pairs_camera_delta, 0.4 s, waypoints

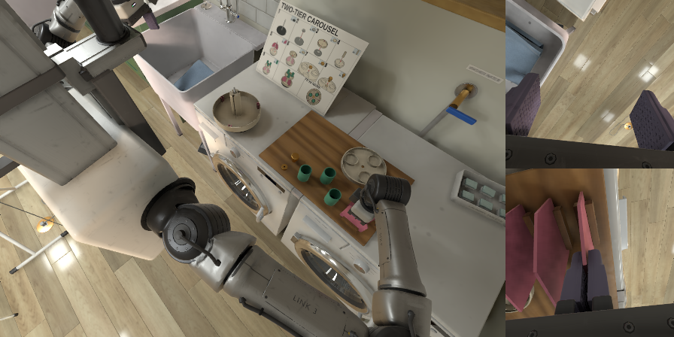R 316 134 683, 2 47 88, -72 62 -31, 3. L -360 -448 756, 22 52 83, -35 83 -43, 94. Base. Camera 770, -2 -47 -88

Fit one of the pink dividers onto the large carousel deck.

R: position x=+0 y=-5 z=-10 rotation rx=+0.0 ry=-0.1 rz=-0.2 grip=-3 | base forward=+0 left=+0 turn_left=+0.0
